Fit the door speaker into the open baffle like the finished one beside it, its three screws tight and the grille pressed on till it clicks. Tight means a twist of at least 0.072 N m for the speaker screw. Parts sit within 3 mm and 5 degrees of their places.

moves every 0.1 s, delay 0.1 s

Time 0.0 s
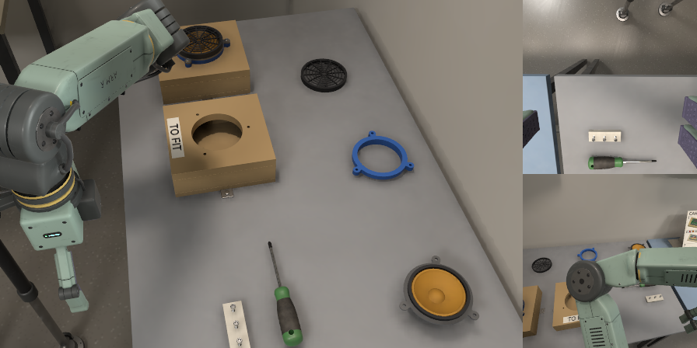C550 R443652344500600500480500598120e457627425

hold
B502498504
B506493515
B512486530
B518479543
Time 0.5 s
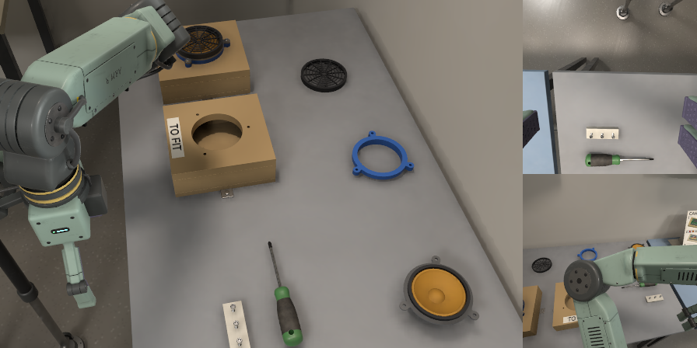C550 R449652347500600500474500597120e459627429

B523474554
B528470563
B530467569
B531467570
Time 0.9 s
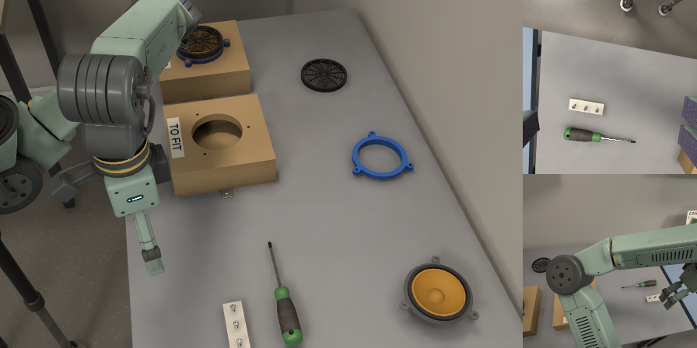C550 R467652359500600500458500591120e462627442

B529469567
B527471562
B522475553
B518479544
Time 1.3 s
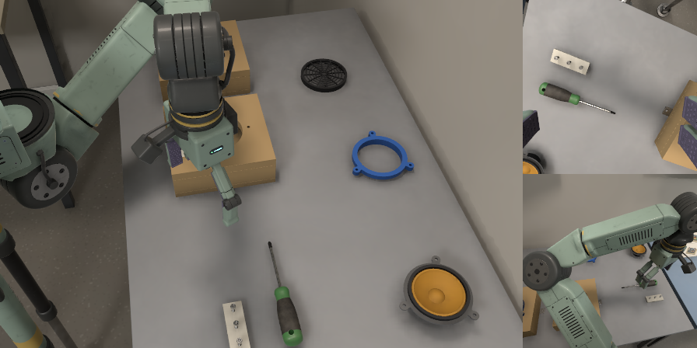C550 R484653376500600500442500581120e464627457

B513486530
B506493515
hold
hold
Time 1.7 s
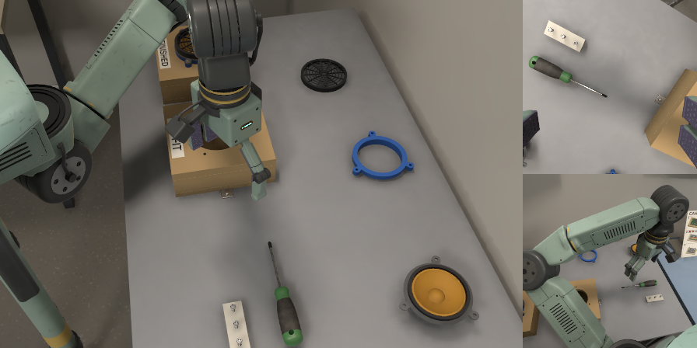C550 R488652382500600500437500578120e463627461

hold
hold
hold
hold
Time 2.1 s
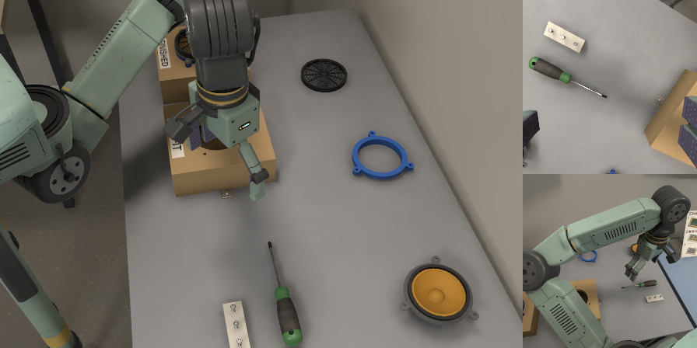C550 R488652382500600500437500578120e463627461

R505504504
R511509510
R520516518
R528521524500499500500
R533525528e492514514
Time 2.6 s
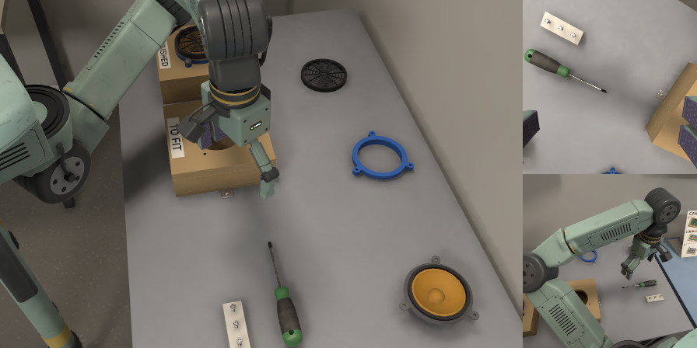C550 R494658387500600500437500578120e464634465

R535527531500499500500e487508514
R535527532500499499500e491511512
R536528531500499499500e496514510
R536528530500499499500e494506507
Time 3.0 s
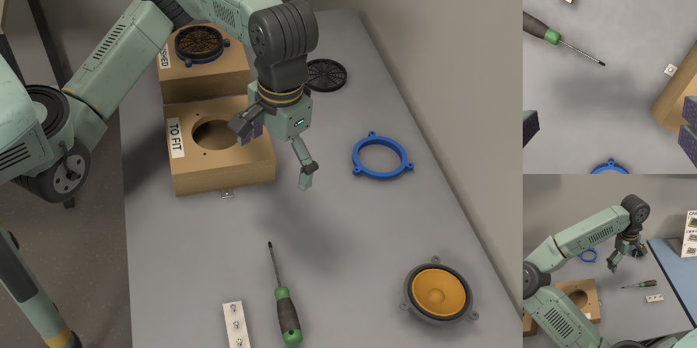C550 R512671402499600500436500577120e461639470

R535527531501498499500e495504505
R534526531e501511504
R535527531500499499500e505515503
R536528531
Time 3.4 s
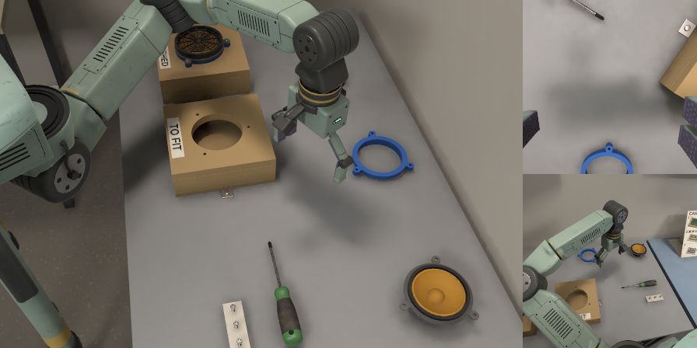C550 R527683415499600500434500575120e461643472

R536528531
R535527530501499499500
R535527530
R535527530500499499500
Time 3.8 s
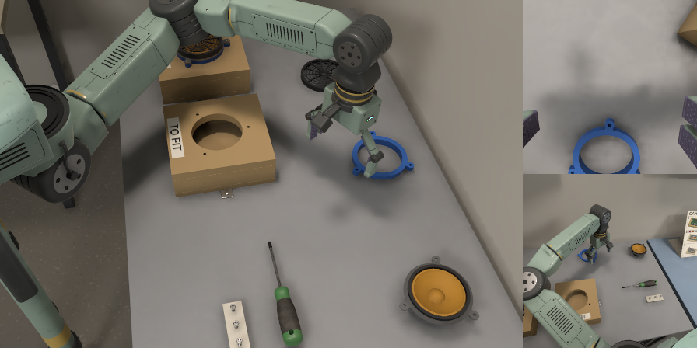C550 R543695428499600500434499575120e465650471

R536528531500498499500
R534526528
R530523524
R521517517
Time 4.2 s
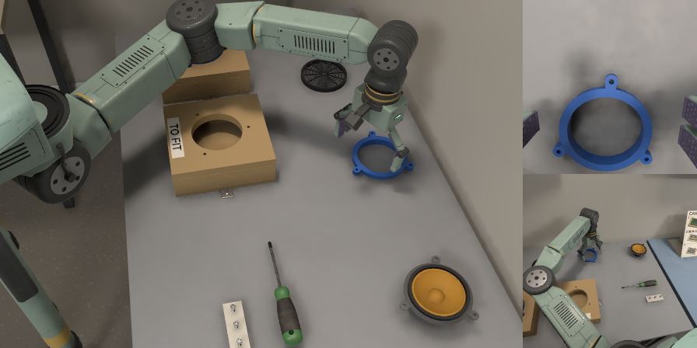C550 R556705440498600499432499574120e472657467

R513512510
R506505504
hold
hold
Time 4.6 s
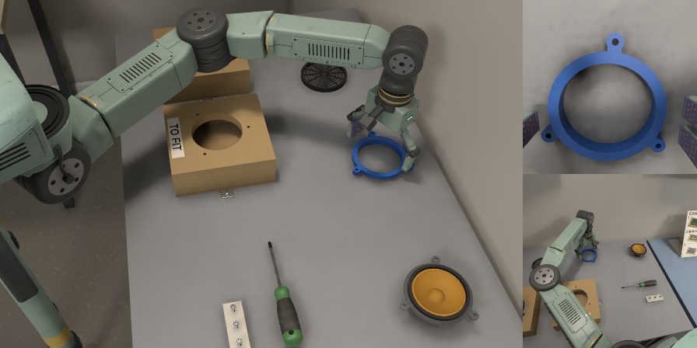C550 R561710443499600500432500574120e474659466

hold
hold
R501505500
R501510499
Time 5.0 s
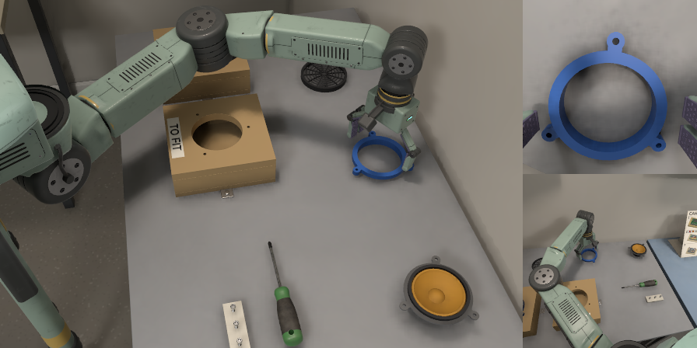C550 R561710443500600500432500574120e474659466

R501511498500500499500
R500509499
hold
R500502500
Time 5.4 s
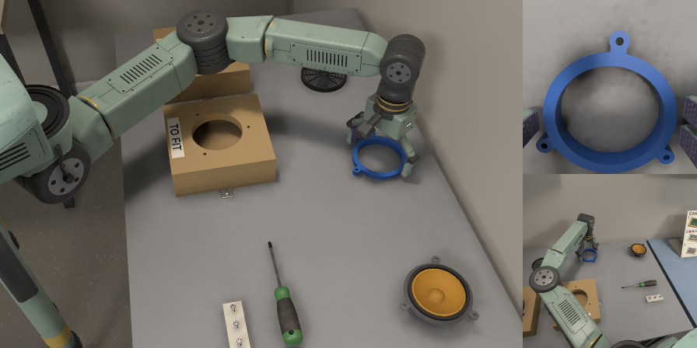C550 R561714443501600500432500574120e473661467

R500500500500500500480
R500500500
hold
hold
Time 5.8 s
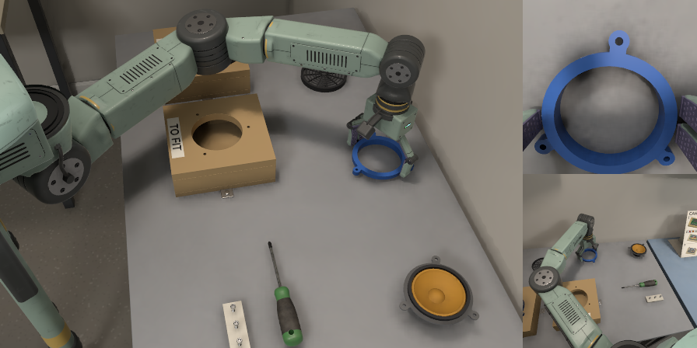C550 R561714443501600500432500574111e473661467

hold
hold
hold
hold
R499497500
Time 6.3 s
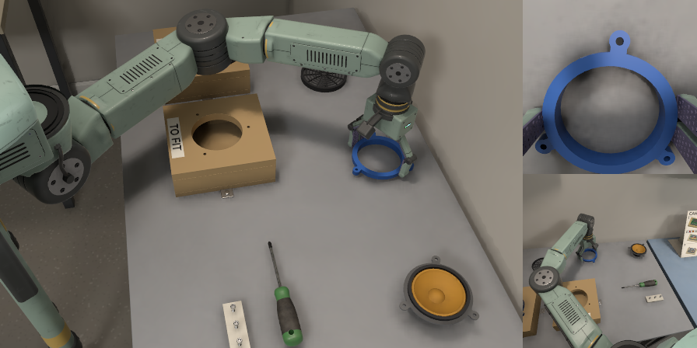C550 R561714443501600500432500574110e474661467

R497492500500499500500
R488484500500497500500
R477479501500495500500
R465478502500493500500
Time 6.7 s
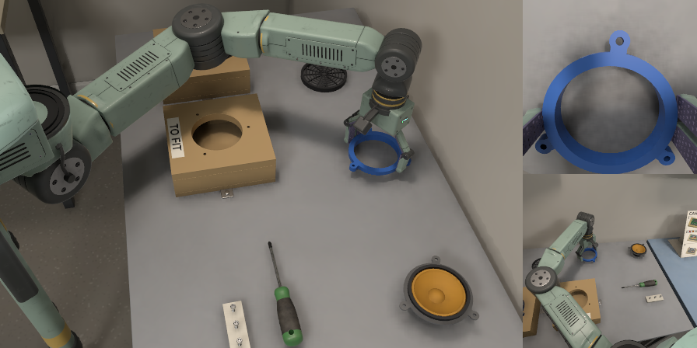C550 R554707443501600500428501570110e469657470

R457477502500491501500
R454477502499490501500
R453477502499490501500
R452479502499490501500
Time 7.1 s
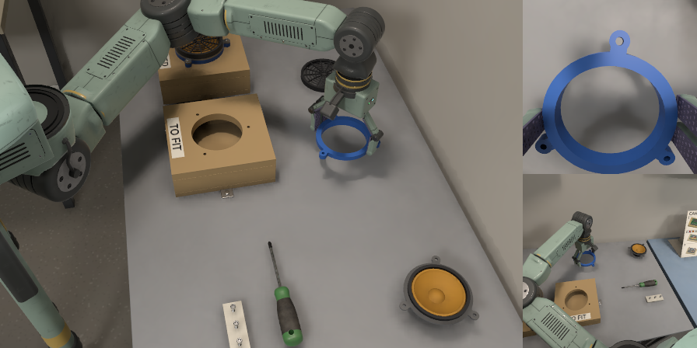C550 R536698444502600501420501560110e453652480

R452482502500490502500
R451486502500490502500
R450490502499490501500
R449493502499489501500
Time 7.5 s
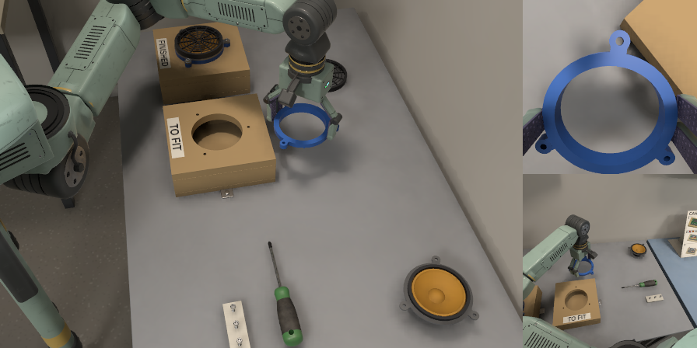C550 R515692445501600501412501547110e435648486

R447494502499489501500
R447494502499489501500
R448495502500489501500
R451496502500490501500e451493498
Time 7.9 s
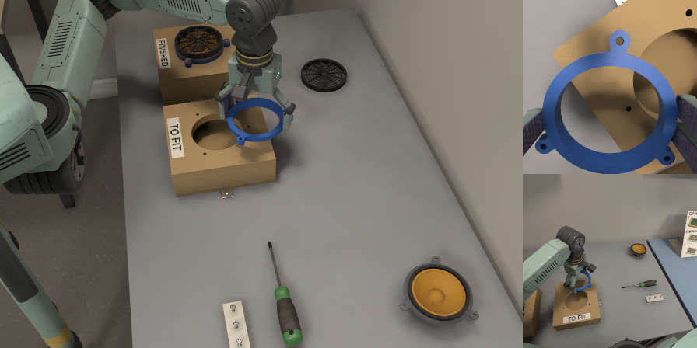C550 R492690446502600501405501531110e413647489

R458497502499491502500e453485493
R469499501499493501500e465490493
R483500500499496501500e481496496
R493501501e493500499
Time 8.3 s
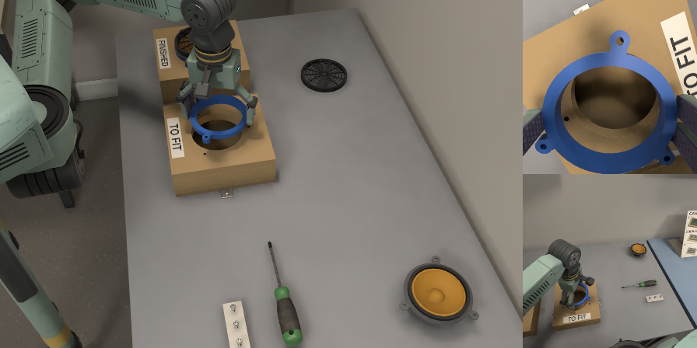C550 R478689447501600500402501522110e398643487

hold
hold
hold
R500507499
R500515499
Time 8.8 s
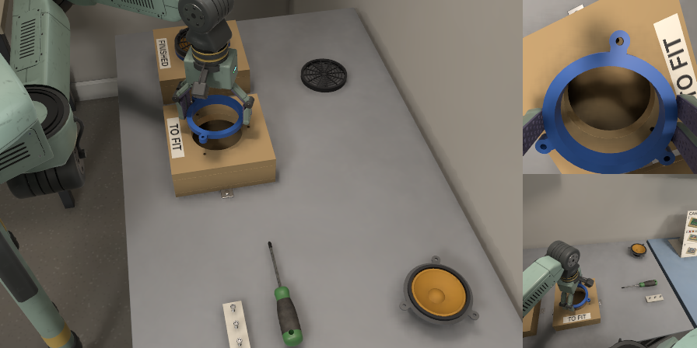C550 R478690447500600500402500521110e398644487

R500518500
R500516500
R501511500
R500507499
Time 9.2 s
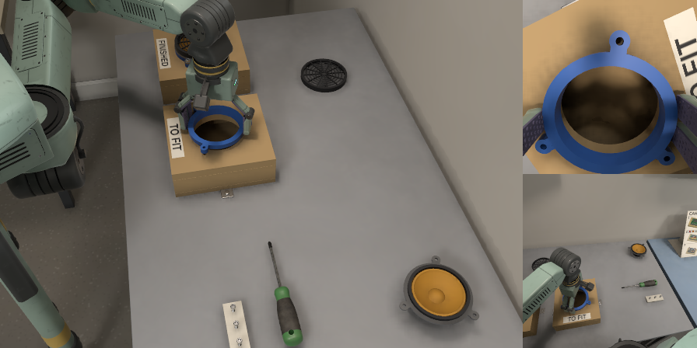C550 R478697447500600500402500521110e398647488

R500504500
R500501500
hold
hold
R500500500500500500514
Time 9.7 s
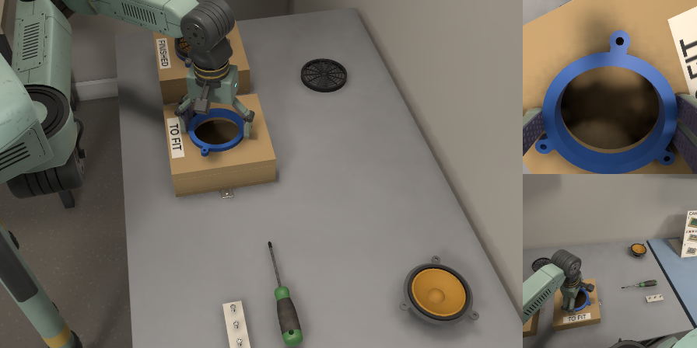C550 R478698447500600500402500521110e398647488

hold
hold
hold
hold
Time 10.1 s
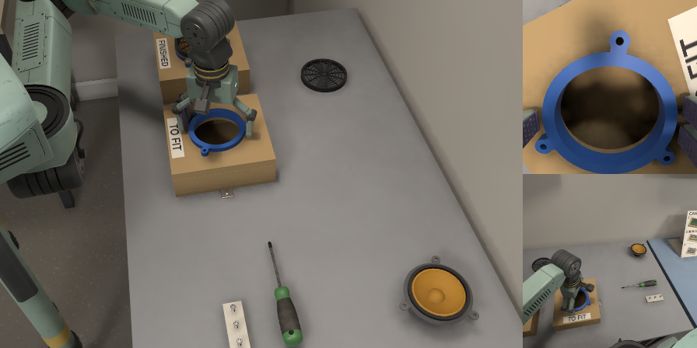C550 R478698447500600500402500521120e398648488

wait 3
R500496500
R502492498
R509489492
R517488485
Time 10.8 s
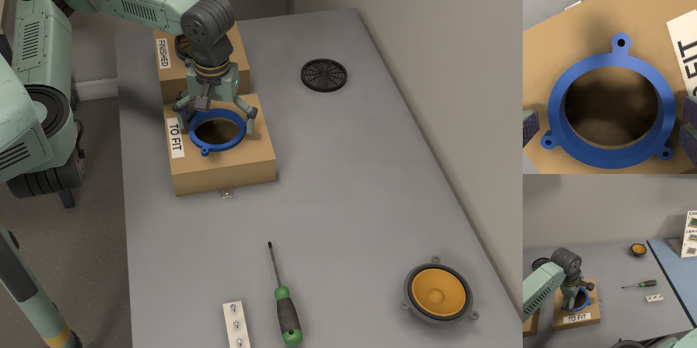C550 R479695445500600500402500521120e400645488

R528493476
R537498468
R541501464
R541502464
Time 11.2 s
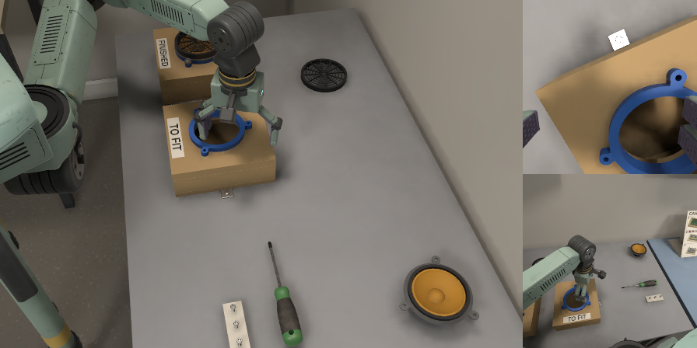C550 R496693431499600500402499521120e421639486

R542502464500501499500e559500488
R542502463e560510487
R542504463
R542505463
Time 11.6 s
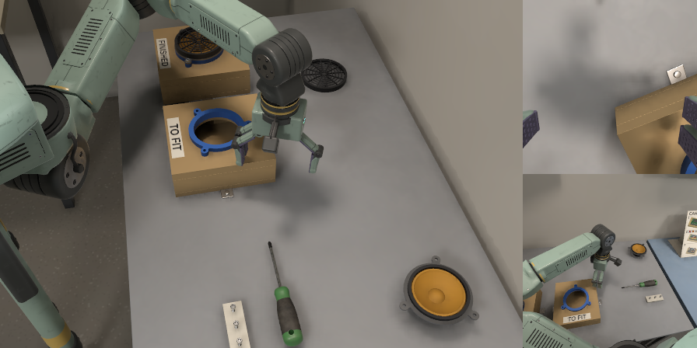C550 R512694416499600500402499522120e447640479

R542505463500501499500
R542505464
R542505464
R542505464
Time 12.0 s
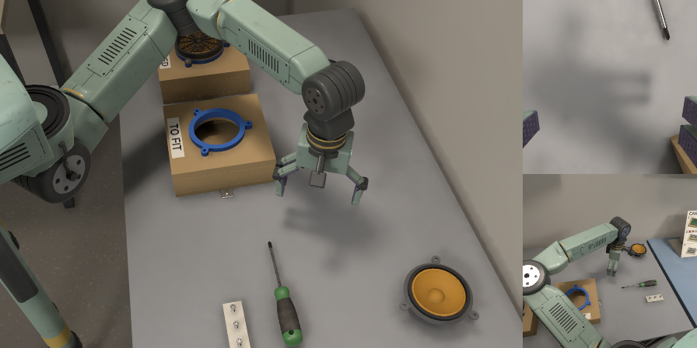C550 R530696400499600501403499523120e468640465

R542505463
R542505465499501499500
R542505465
R542506464
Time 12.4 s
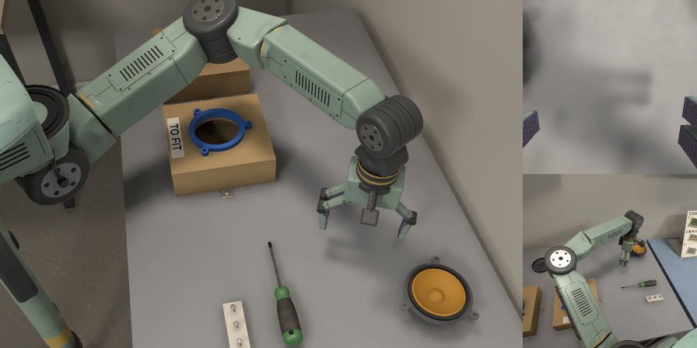C550 R548698384499600500403499524120e484643448

R543506463
R542506464
R539506467500501499500
R535507470e517506448
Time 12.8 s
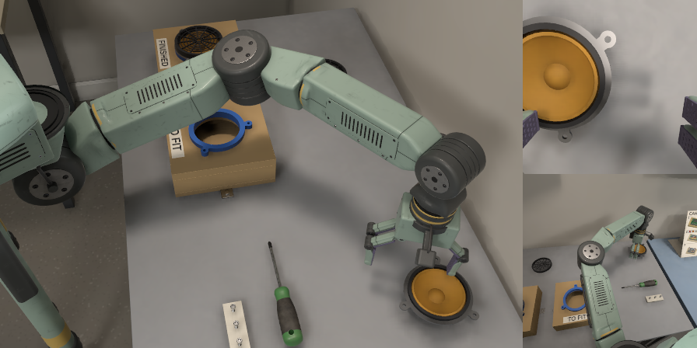C550 R565700368499600500403499524120e496648424

R525506479
R516504488
hold
hold
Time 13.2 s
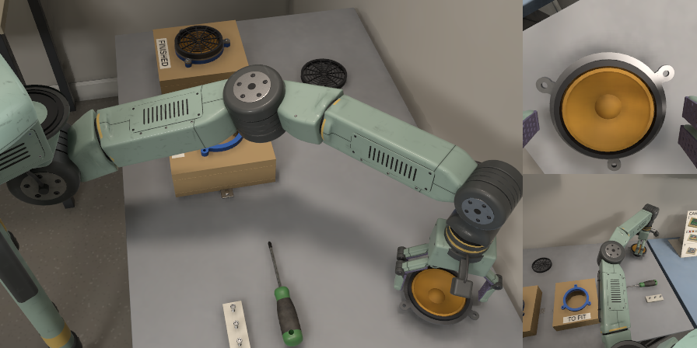C550 R573702361499600500403499525120e499649412

hold
hold
R500503500
R500506500
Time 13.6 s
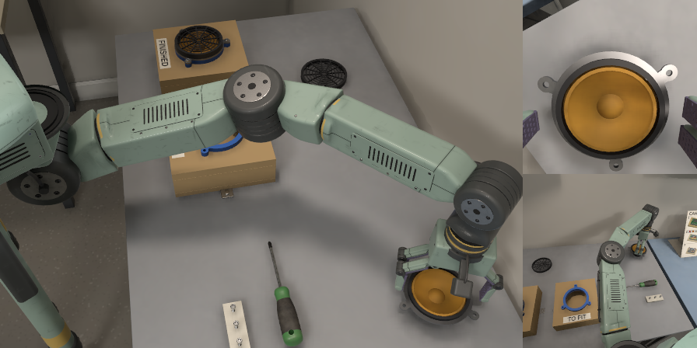C550 R573703361500600500403500525120e499649413

R500505500501500500469
hold
hold
hold
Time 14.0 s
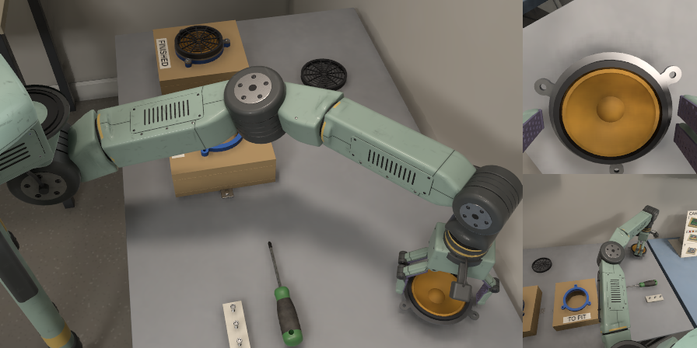C550 R573704361500600501403500525103e499650412

hold
hold
hold
hold
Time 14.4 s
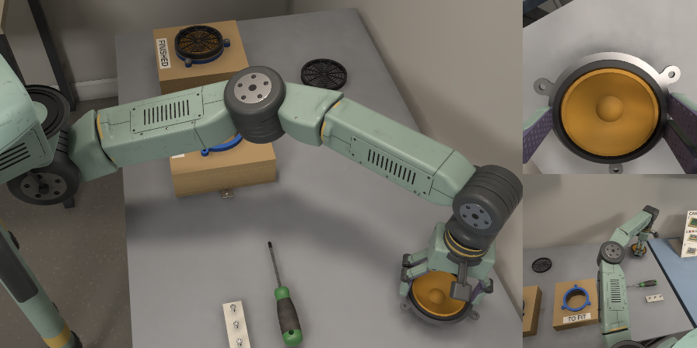C550 R573704361500600501403500525099e499650412

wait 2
R500496500
R498491502
R490484509500498499500
R480481517500495499500
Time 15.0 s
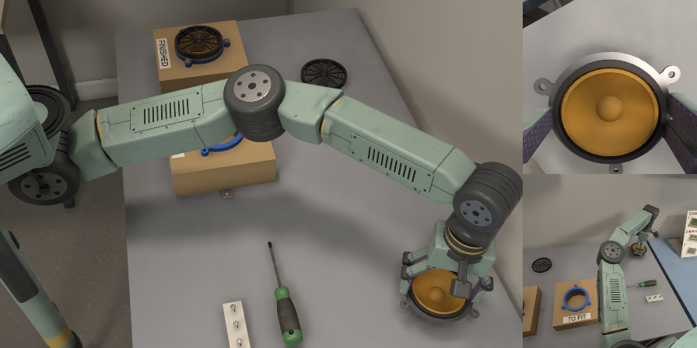C550 R571701363500600501403500524099e498648415

R470480527499492500500
R462483533499490501500
R458485537500489501500
R458486537500489501500
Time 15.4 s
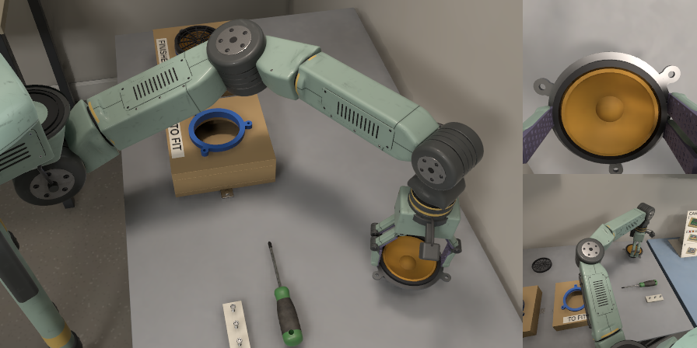C550 R556694376502600500401502510099e489640437

R458487536500489501500e470492546
R458486536500489501500e470498543
R458486537500489502500e467497540
R459486537500489502500
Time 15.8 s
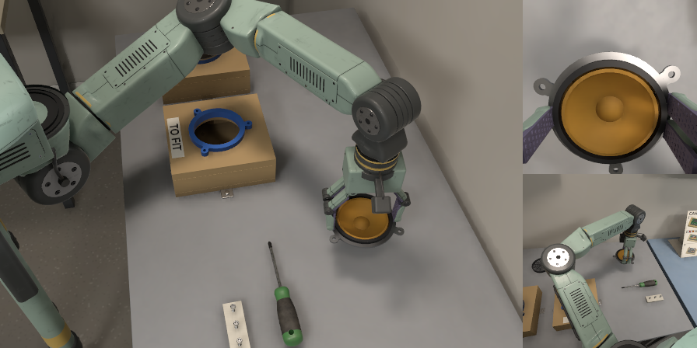C550 R536688395501600500400501491099e475637457

R459487537500489501500
R458487536500489501500
R457487537500489501500
R458488537500489501500
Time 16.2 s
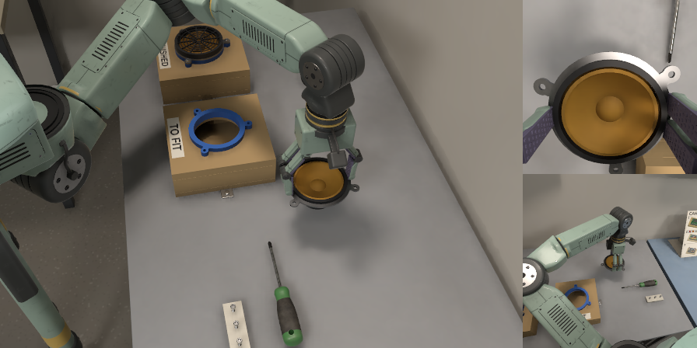C550 R520684409501600500403501477099e455633471

R458490537500489501500
R458492537500489501500
R458495537500489501500
R457497538500488501500
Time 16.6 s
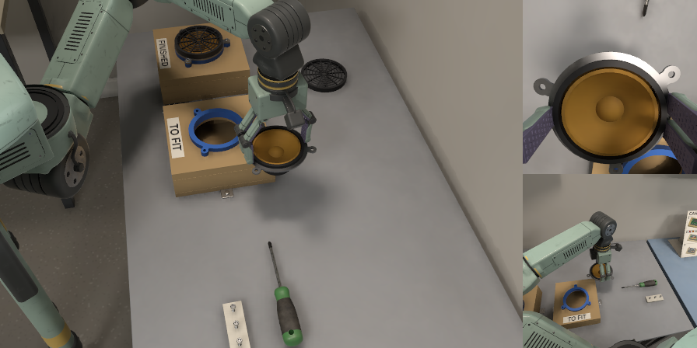C550 R502681425501600500408501461099e432634481

R457498538500488501500
R458499537500489501500
R461501535500490501500
R466503530500491500500e450504498
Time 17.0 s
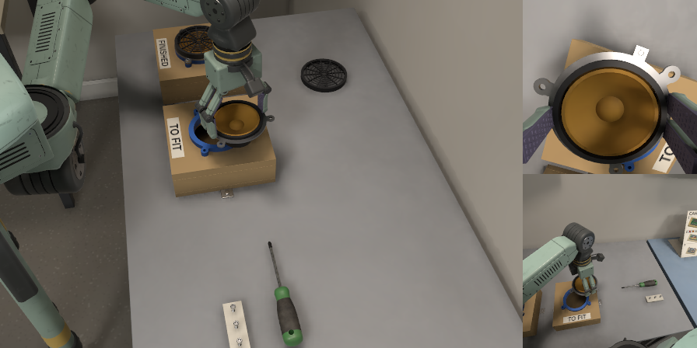C550 R484681441500600500415500447099e408638486

R476504520500494500500e463499495
R488503510500497501500
R496502504
hold
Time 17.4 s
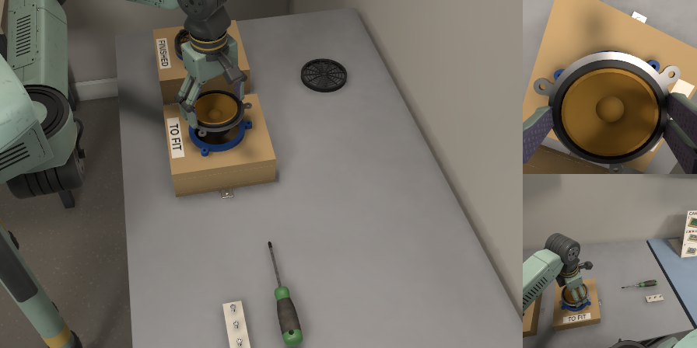C550 R478683447500600500419500442099e397638485

R500499500
hold
R501500500
R500505500
R500511500
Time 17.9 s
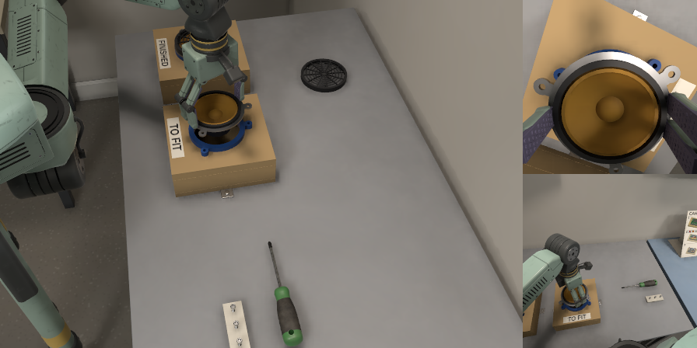C550 R478685447500600500419500442099e398639485

R500517500
R500519500500500499500
R500515500
R500510500
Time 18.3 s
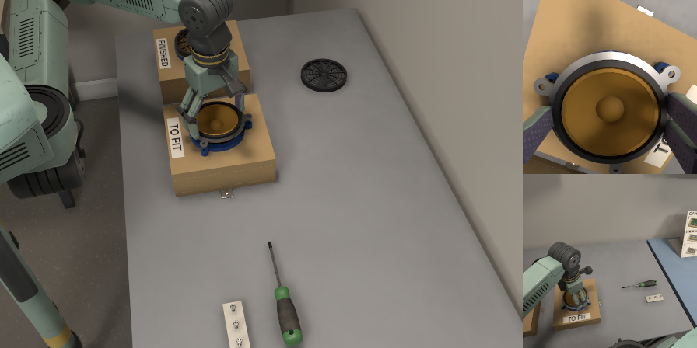C550 R478692447501600500419501442099e397642486

R500507500
R500505500
hold
hold
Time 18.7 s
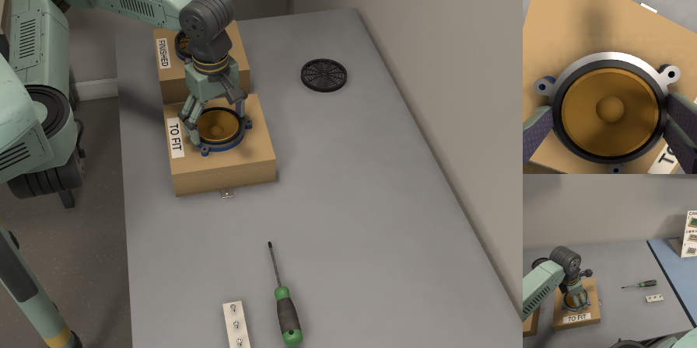C550 R478694447500600500419500442099e397644487

R500500500501500500514
R500500500501500500511
R500500500500500500500
hold
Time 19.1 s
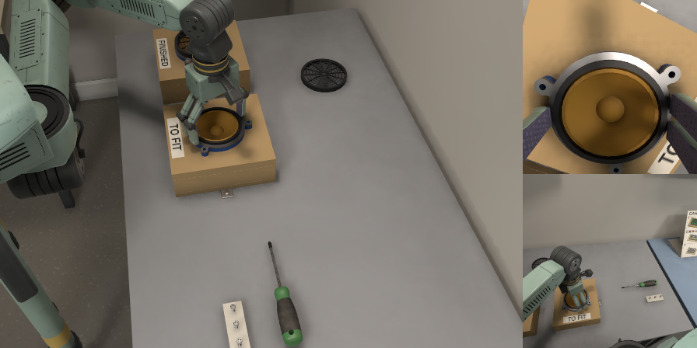C550 R478694447500600500419500442110e397643487

hold
hold
R500496500
R500491499500500500460
R501485494500499500460
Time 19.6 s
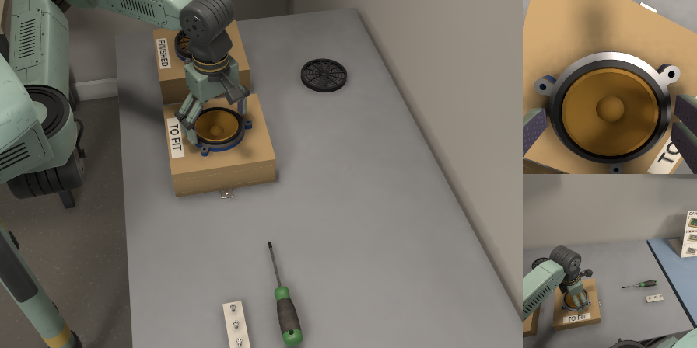C550 R478693447500600500419500442110e397643486

R502482486500497500460
R504487473500495500460
R507493459500493500460
R508498451500491500460e539489498
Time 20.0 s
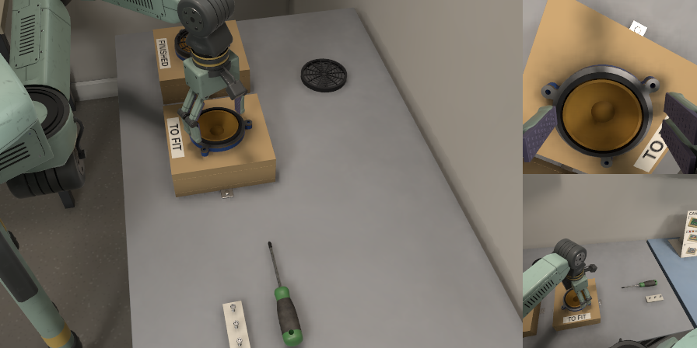C550 R479687436500600501423501436083e404635484

R508499446500490500460e550499501
R508501446499491500460e555501498
R509502447499491500460e559503495
R509505445499490500462e566508490
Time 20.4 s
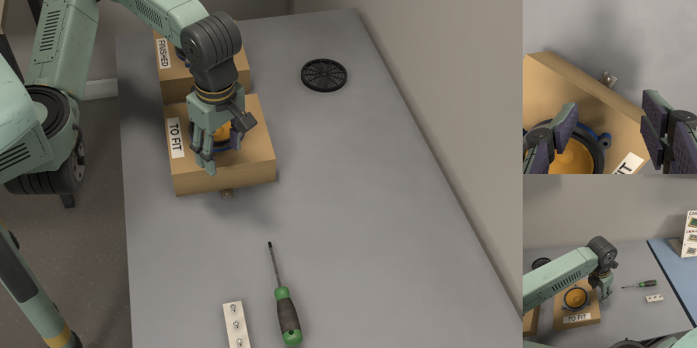C550 R483687412500600501433501426046e428634483

R509508446499490500500e566510485
R508510448499490500500e561506478
R508511447499490500500e561507473
R509512447499491500500e556504467
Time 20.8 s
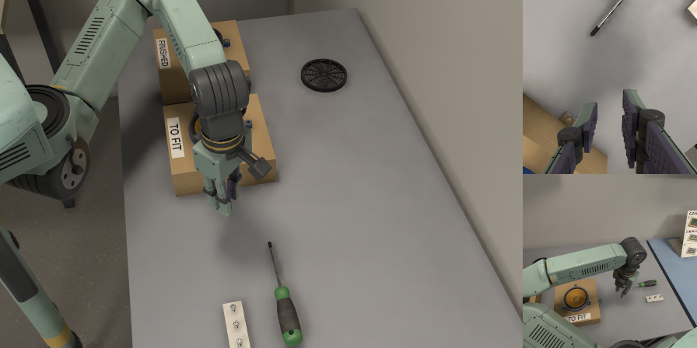C550 R486690391500600501444501417017e456637473

R509512448499491499500e553507463
R508512447500490499500e549503459
R509512446499490500500e547507454
R510512446499490500500e542510454
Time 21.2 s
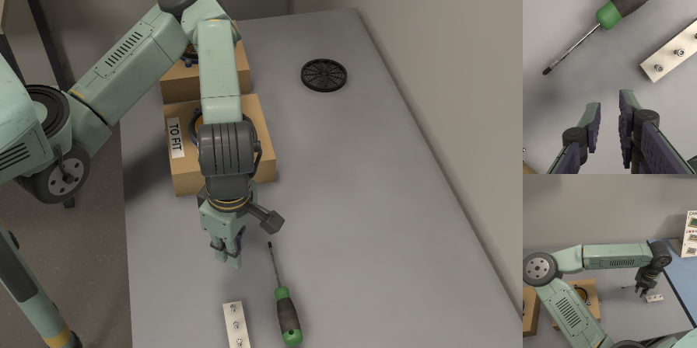C550 R489696368500600502456501410017e478638454

R509512448499491499500e534505453
R508513453499492499500e525500457
R507514462499493499500e518501465
R505512476499495500500
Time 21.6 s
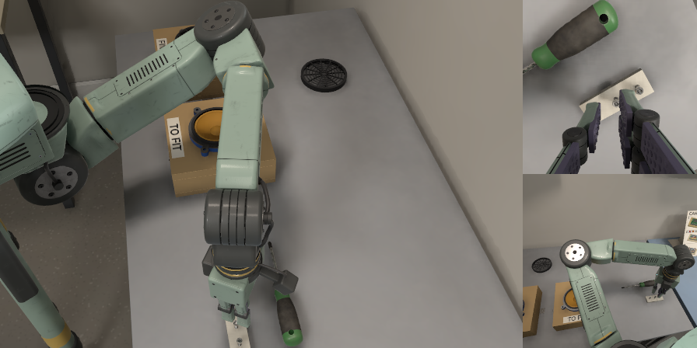C550 R492701347500600501469501405017e490640435

R503509489
R501505497
hold
hold
